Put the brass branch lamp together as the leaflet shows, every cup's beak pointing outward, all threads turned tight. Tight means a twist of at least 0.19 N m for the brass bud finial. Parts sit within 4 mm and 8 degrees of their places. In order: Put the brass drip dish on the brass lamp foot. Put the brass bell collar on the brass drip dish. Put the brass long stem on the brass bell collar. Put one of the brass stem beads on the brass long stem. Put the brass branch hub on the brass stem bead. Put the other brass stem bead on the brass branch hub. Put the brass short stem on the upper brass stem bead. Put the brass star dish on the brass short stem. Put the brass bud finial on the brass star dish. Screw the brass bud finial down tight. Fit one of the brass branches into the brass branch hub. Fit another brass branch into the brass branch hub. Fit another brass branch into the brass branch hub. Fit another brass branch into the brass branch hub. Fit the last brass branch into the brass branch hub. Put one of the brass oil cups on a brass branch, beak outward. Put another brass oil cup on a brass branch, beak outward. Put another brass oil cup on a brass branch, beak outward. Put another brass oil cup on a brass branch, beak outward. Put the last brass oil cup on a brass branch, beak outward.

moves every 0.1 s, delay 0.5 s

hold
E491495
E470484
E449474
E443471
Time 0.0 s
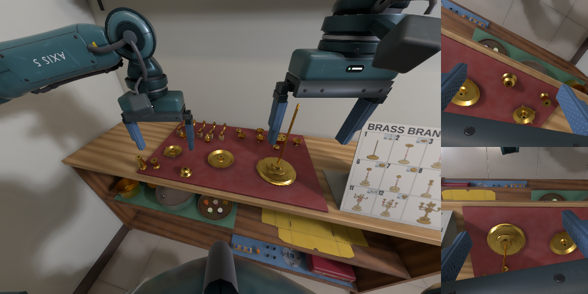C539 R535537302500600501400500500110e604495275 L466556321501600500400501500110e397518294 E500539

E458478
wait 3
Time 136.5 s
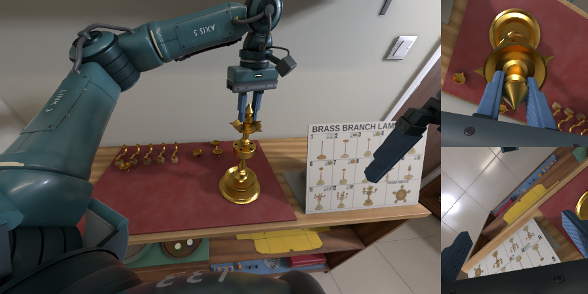C537 R564537278501600500410500543110e614496224 L518545343500600500401500490026e446511330 E526537

L502500499500532501500e503501500
L502500499500517501500
hold
hold
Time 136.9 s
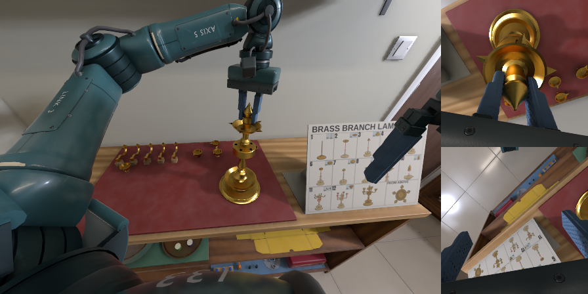C537 R564538278501600500410500543110e614496224 L518546343501600500428501569026e446512330 E526537

L502500499501500500516
hold
hold
hold
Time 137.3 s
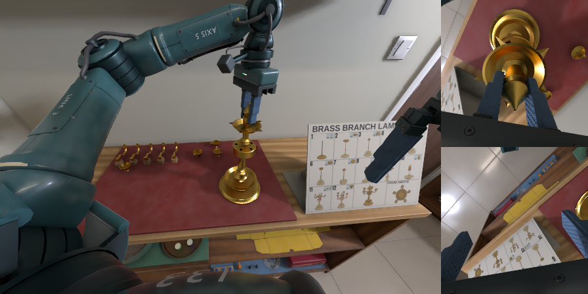C537 R564537278501600500410500543110e614496224 L518545343500600499461501592026e447513330 E526537

L499500500500497500500
L500500500500486500500
L500500501500471500500
L500500501500457500500
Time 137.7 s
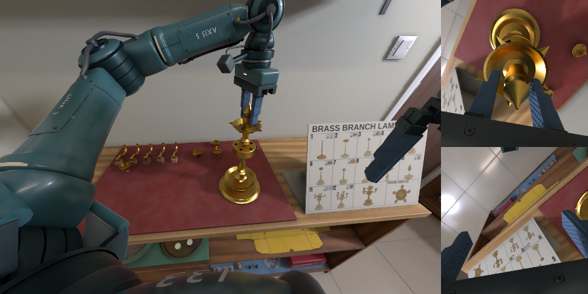C537 R564537278501600500410500543110e614496224 L519545342500600500461500592042e447512330 E526537

L499500501500448500500e498492497
L499500500500444499500
L499500500500443499500
L499500500500443499500e499491496
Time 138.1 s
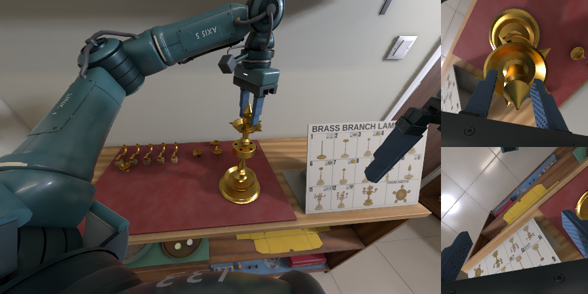C537 R564537278501600500410500543110e614496224 L519545342500600500448500585042e447512330 E526537

L499500501500443500500
L499500500500443500500
L499500500500443500500e497490495
L499500499500443500500
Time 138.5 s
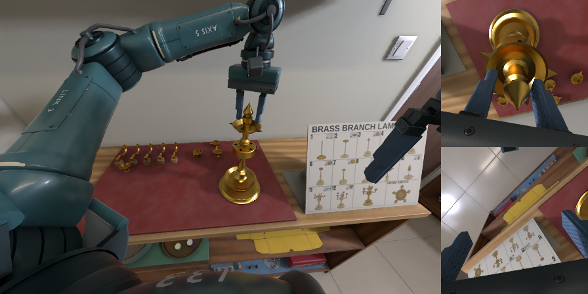C537 R564538278501600500410500543110e614496224 L518546343500600500403500523042e446509329 E526537

L499500499501443500500
L499500499501443500500e498489493
L500500499500443499500
L500500499500443499500
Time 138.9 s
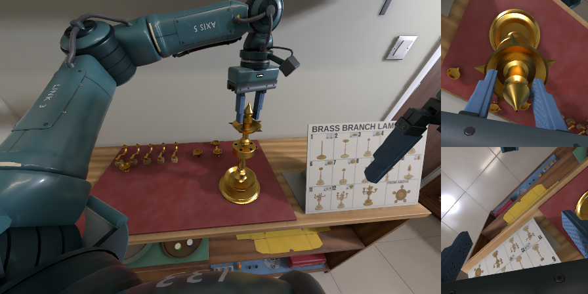C537 R564538278501600500410500543110e614496224 L518546343500600500414500449042e445506328 E526537

L500500499500444500500e500488492
L500500499500443500500
L500499499501443500500
L500500500500443500500
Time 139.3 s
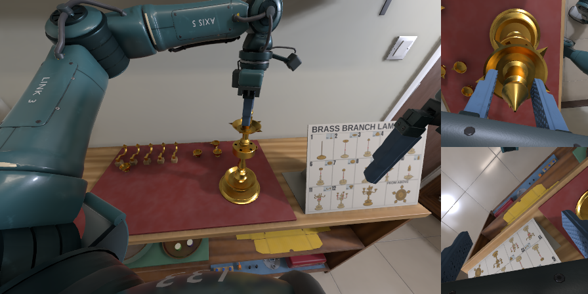C537 R564538278501600500410500543110e614496224 L517546343500600500484500401042e444501325 E526537

L501500500500443500500e503487491
L501500500500443500500
L501499499500443500500
L500500500500443500500
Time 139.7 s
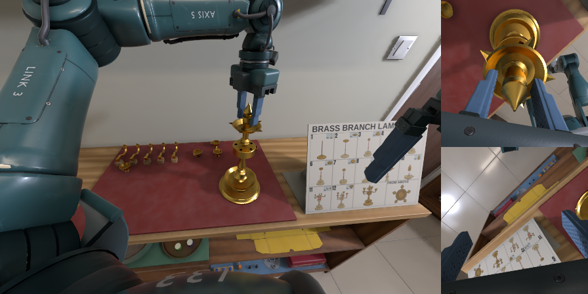C537 R564538278501600500410500543110e614496224 L518545342500600500565500424042e444497322 E526537

L501500500500443500500
L501500500500443500500e504494494
L501500501501445500500e501501500
L500500501500455500500
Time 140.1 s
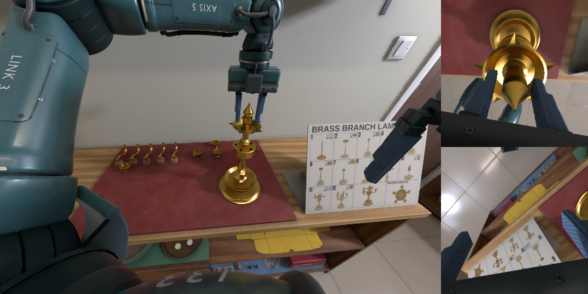C537 R564538278501600500410500543110e614496224 L518546342500600500600500500042e446492318 E526537

L500500501500468500460
L500500500500483500460
L500500499500495500462
hold
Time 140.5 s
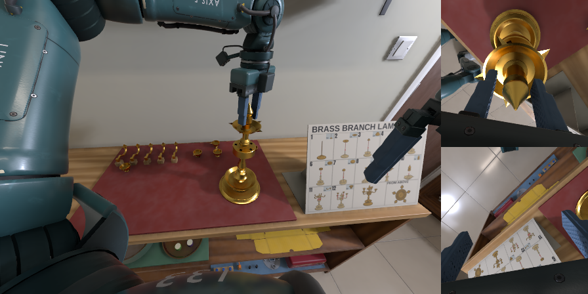C537 R564538278501600500410500543110e614496224 L518546342500600500564500577042e447487315 E526537

hold
hold
L500500500500503500500
L499500499500515500500
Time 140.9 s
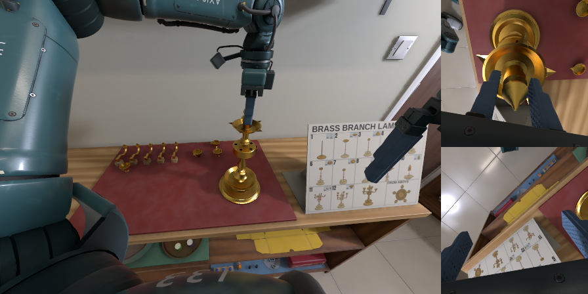C537 R564538278501600500410500543110e614496224 L518545342500600500519500598030e448487314 E526537

L499500499500529501500
L499500499500543501500
L499500499500553500500
L499500499500556500500
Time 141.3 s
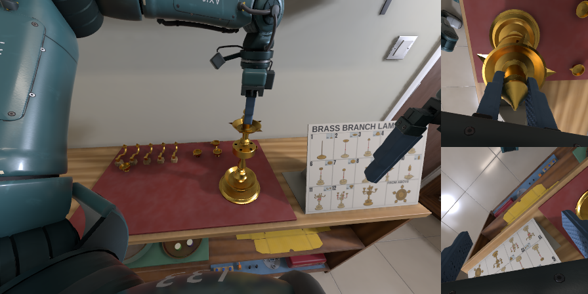C537 R564538278501600500410500543110e614496224 L519545342500600500520500598026e448487314 E526537

L499500499500557500500
L499500500500557501500e498510508
L499500500500557501500
L499500500500557501500
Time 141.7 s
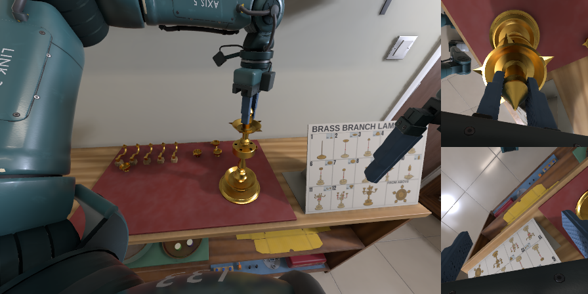C537 R564538278501600500410500543110e614496224 L518545342500600500572500569026e446491318 E526537

L499500500500557501500
L499500501500557501500e501509506
L500500501500557501500
L500500501500557501500
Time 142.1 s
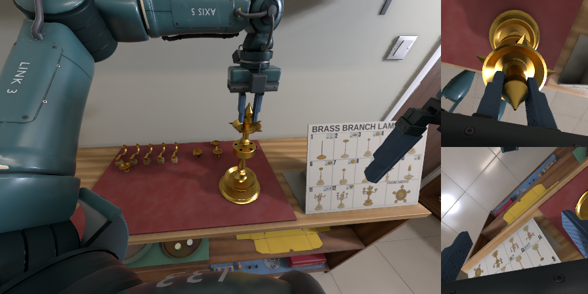C537 R564538278501600501410500543110e614496224 L518546342500600501599500489026e444496322 E526537

L500500501500557501500
L501500501500557501500e503508504
L501500501500557501500
L502500501500557501500
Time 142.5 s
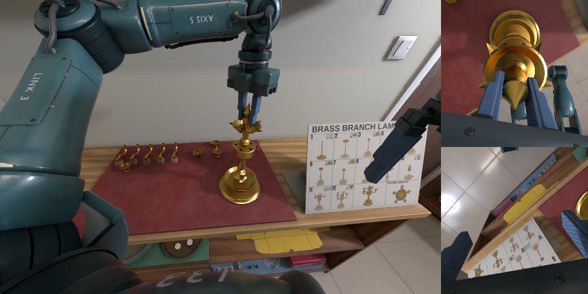C537 R564538278501600500410500543110e614496224 L518546342501600500565500424026e444500324 E526537

L502500501500557501500
L502500501500557500500e503505503
L503500500500557500500
L503500500500557500500
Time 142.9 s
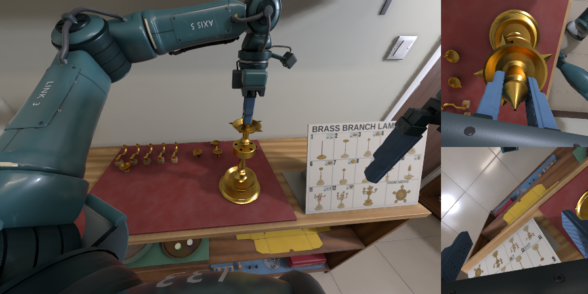C537 R564537278501600500410500543110e614496224 L517546343501600500473500404026e444506327 E526537

L503500500500558501500
L503500499500558501500e502498499
L503500499500557501500
L502500499500557501500e503502501
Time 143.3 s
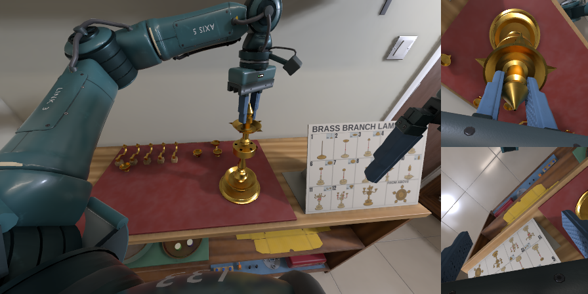C537 R564537278501600501410500543110e614496224 L518546343500600500409500459026e445509329 E526537

L502500499500555501500
L502500499500545501500
L502500499500533501500
L502500499500518501500
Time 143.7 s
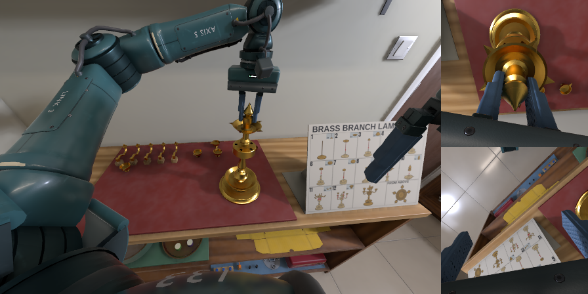C537 R564538278501600500410500543110e614496224 L518546343501600500410501543026e446511330 E526537

hold
hold
L502500499501500501516
hold
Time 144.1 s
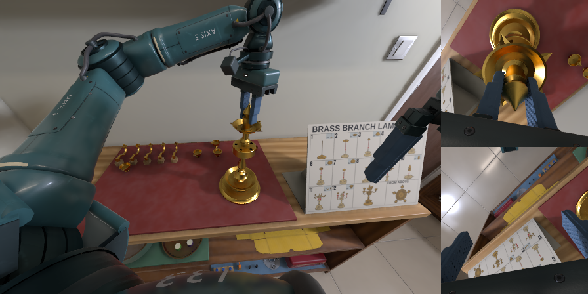C537 R564537278501600500410500543110e614496224 L518546343501600500457501590026e446513331 E526537

hold
hold
L499500500500497500500
L500500500500485500500
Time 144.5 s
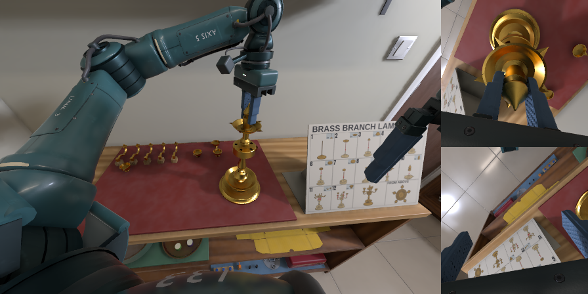C537 R564537278501600500410500543110e614496224 L519546343501600500462500592031e447514331 E526537

L500500500500471500500e498495498
L500500501500458499500
L499500501500448499500
L499500501500444500500e497491496
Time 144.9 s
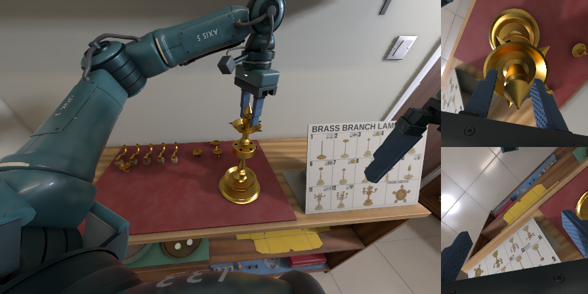C537 R564538278501600500410500543110e614496224 L519546342500600500461500592042e447513331 E526537

L499499501500443500500
L499500500500443499500
L499500500500443499500e497491495
L499500500500443500500
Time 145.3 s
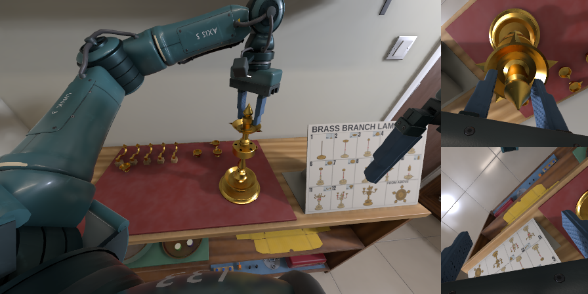C537 R564538278501600500410500543110e614496224 L519546343500600500421500562042e446512330 E526537

L499499499500443500500
L499500499501443500500
L499501500501443500500e498489494
L499500499500443499500
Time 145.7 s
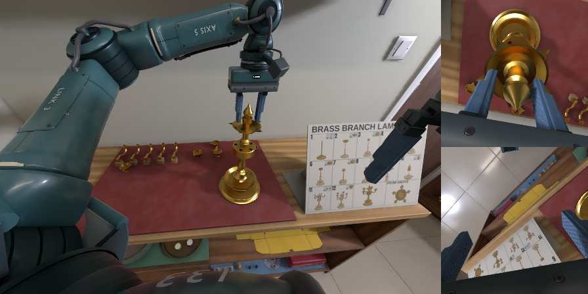C537 R564538278501600500410500543110e614496224 L518546343500600500402500480042e445509329 E526537

L500500499500443499500
L500500499500443500500
L500500499500443500500e501487492
L500500499500443500500
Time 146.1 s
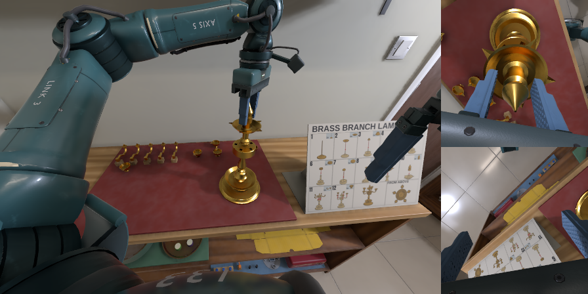C537 R564537278501600500410500543110e614496224 L518546343500600500452500412042e445504327 E526537

L500499499501443500500
L501499500501443500500
L501500500500443500500e503487491
L501500500500443500500
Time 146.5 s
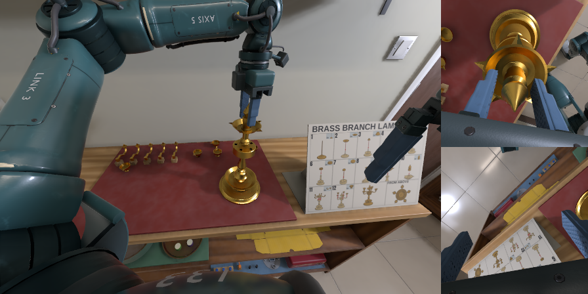C537 R564538278501600500410500543110e614496224 L518546342500600500536500407042e444500324 E526537

L500500499500443500500
L500500500500443500500
L501500500500443500500
L501500500501443500500e503493493
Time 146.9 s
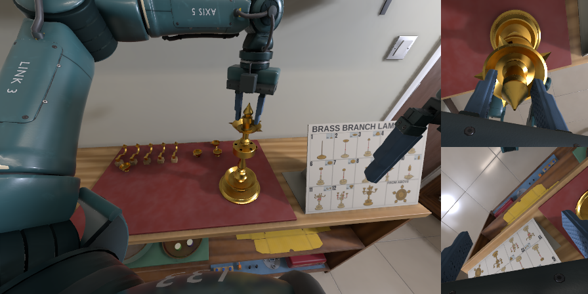C537 R564538278501600500410500543110e614496224 L518546342500600500595500468042e445495321 E526537

L501500501501445500500
L500500501500455500500
L500500500500468500460
L500500500500483500460
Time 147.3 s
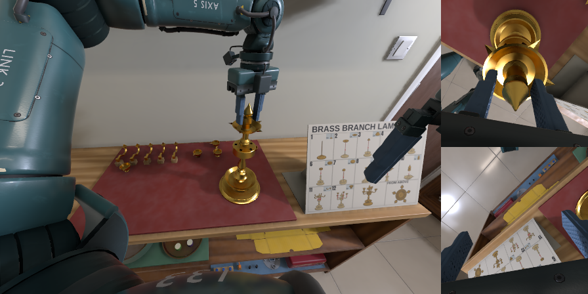C537 R564538278501600500410500543110e614496224 L518546342500600500579500561042e447489316 E526537

L500500500500495500462
hold
hold
hold
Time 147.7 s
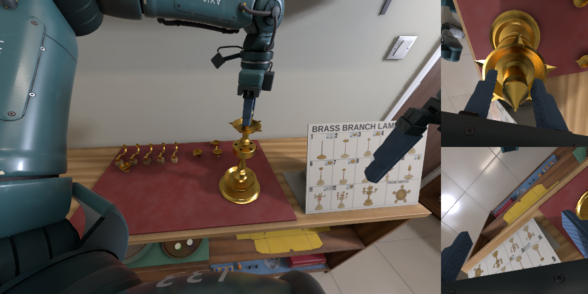C537 R564537278501600500410500543110e614496224 L518546342500600500528500596042e448486313 E526537

L500500500500503500500
L500500499500515500500
L499500499500529500500
L499500499499543500500
L499500499499552500500
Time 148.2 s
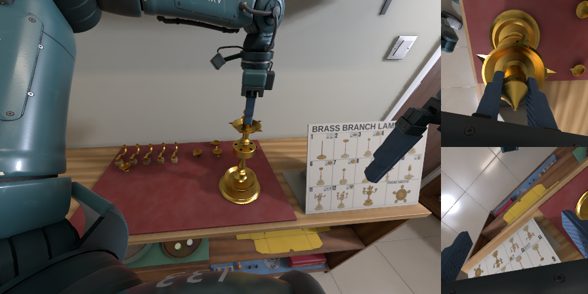C537 R564538278501600500410500543110e614496224 L519546342500600500519500598027e449485312 E526537

L499500499500556500500e496511510
L499500499500557500500
L499500500500557500500
L499500500500557501500
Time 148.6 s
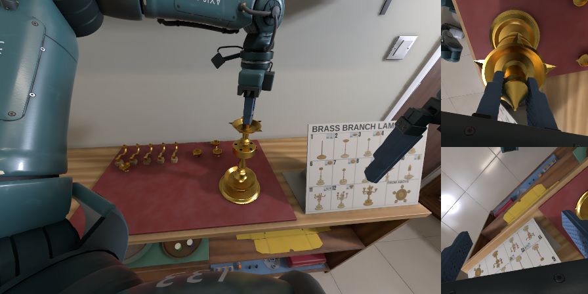C537 R564538278501600500410500543110e614496224 L518546342500600500541500591027e448487314 E526537

L499500500500557501500e499510508
L499500500499557501500
L500500501499557501500
L500500501500557501500
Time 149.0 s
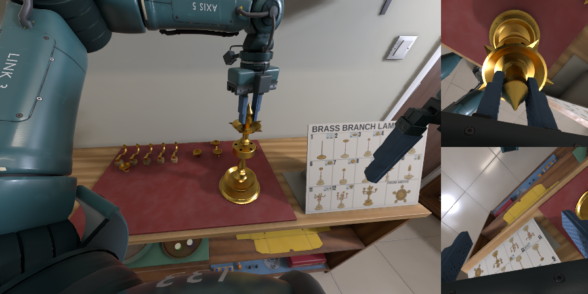C537 R564538278501600500410500543110e614496224 L518546342500600500595500532027e445492319 E526537

L500500501500557500500e500509505
L501500501500557500500
L501500501500557500500
L502500501500557500500
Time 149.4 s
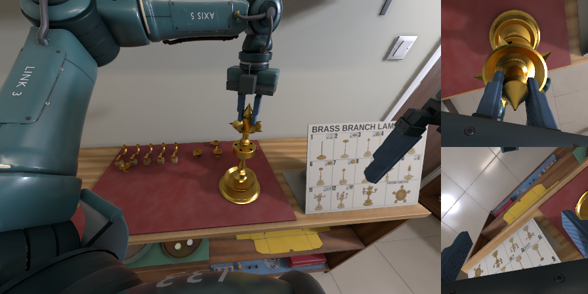C537 R564538278501600500410500543110e614496224 L518546342500600500579500439027e444499324 E526537

L502500501500557500500e502507504
L502500501500557500500
L502500501500557501500
L503500500500557501500
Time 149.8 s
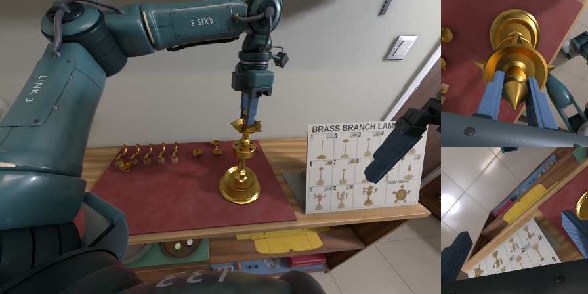C537 R564538278501600500410500543110e614496224 L517546342500600500505500400027e444504326 E526537

L503500500500557501500e504507503
L503500500499557500500
L503500499499557501500
L503500499499557501500e503500500
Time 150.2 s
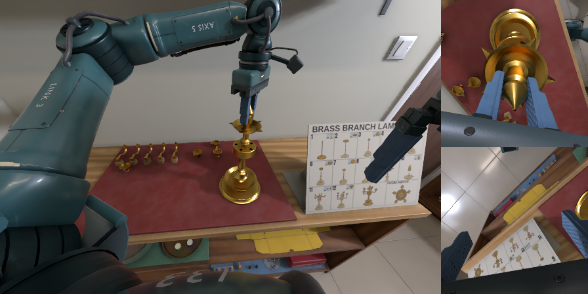C537 R564538278501600500410500543110e614496224 L518546343500600500427500432027e445508328 E526537

L503500499500557501500e502495498
L502500499500555501500
L502500499500546501500
L502500499500533501500
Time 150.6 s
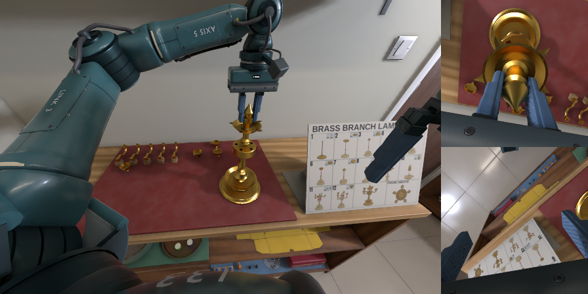C537 R564537278501600500410500543110e614496224 L518546343500600500400500501027e446510330 E526537

L502500499500517500500
L502500499500506500500
hold
hold
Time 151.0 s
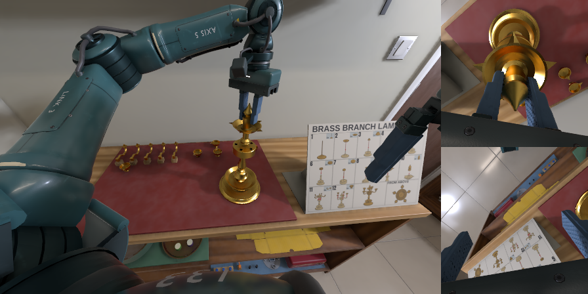C537 R564537278501600500410500543110e614496224 L518546343500600500435500576027e446511330 E526537

L502500499500499500516
hold
hold
hold
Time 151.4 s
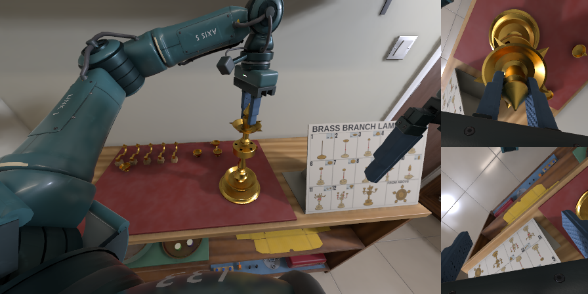C537 R564537278501600500410500543110e614496224 L518546343500600500462500593027e446513331 E526537

L500500500500498500500
L500500500500486500500e499495498
L500500500500471500500
L499500501500458500500
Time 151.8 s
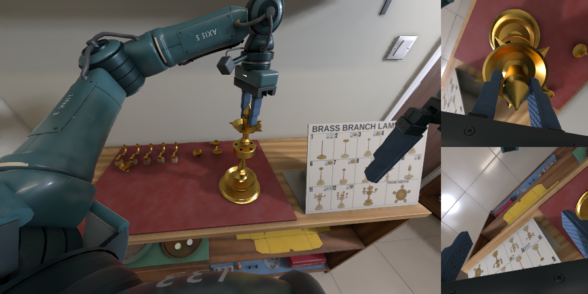C537 R564537278501600500410500543110e614496224 L519546342500600500462500592041e447513331 E526537

L499500501500448500500
L499500501500444500500e497491496
L499500500500444500500
L499499500501444500500
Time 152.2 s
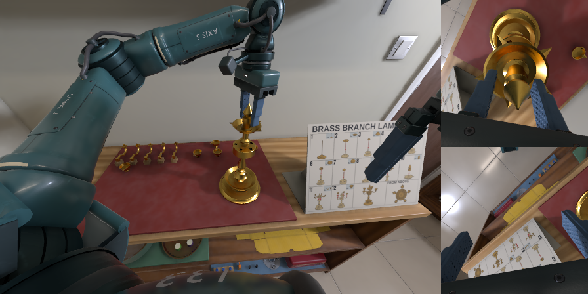C537 R564537278501600500410500543110e614496224 L519546342500600500454500589043e447512330 E526537

L499500500501444499500
L499500500500444499500e497490495
L499500500500444500500
L499500500500444500500
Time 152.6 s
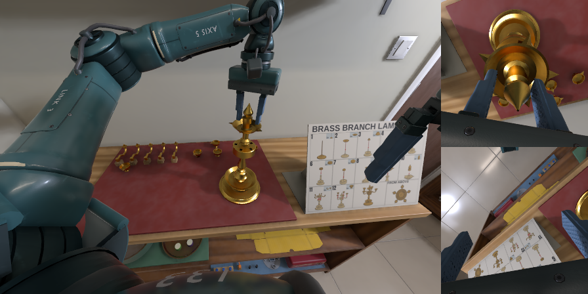C537 R564538278501600500410500543110e614496224 L518546343500600500403500524043e446508329 E526537

L499500499500444499500e498490494
L499500499500444500500
L500499499501443500500
L500500499501443500500e500488493
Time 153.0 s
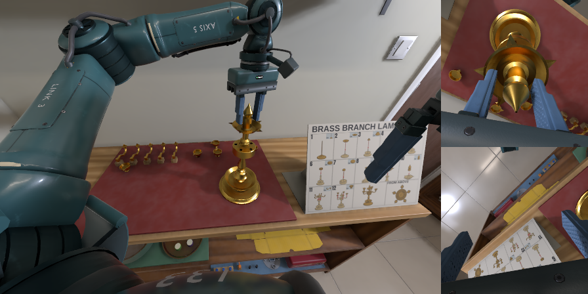C537 R564538278501600500410500543110e614496224 L518546343500600500412500452043e445505327 E526537

L500500499500444500500
L500500499500444499500
L500500500500444499500e501488491
L500500499500444500500
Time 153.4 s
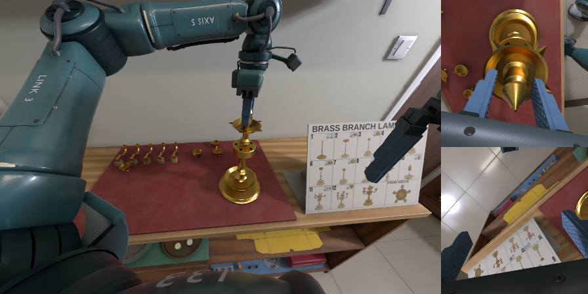C537 R564537278501600500410500543110e614496224 L518546343500600500490500401043e444500324 E526537

L501499499500444500500
L501500500500444500500
L500500500500446500500
L500500500500456500500e505488490
